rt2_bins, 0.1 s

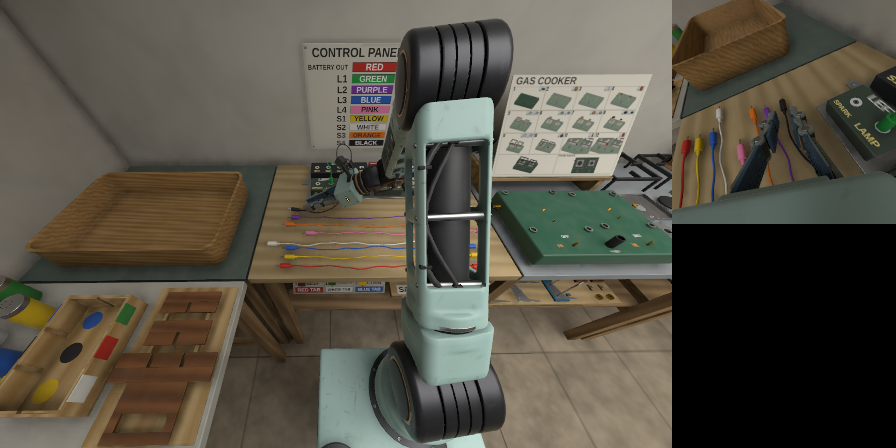R 529 211 49, 18 80 -57, 98 -21 0, 21. Base. Camera -2 134 565, 65 0 -76, -1 -100 0

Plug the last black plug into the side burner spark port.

0 128 131 128 128 128 128 216 128 128 128
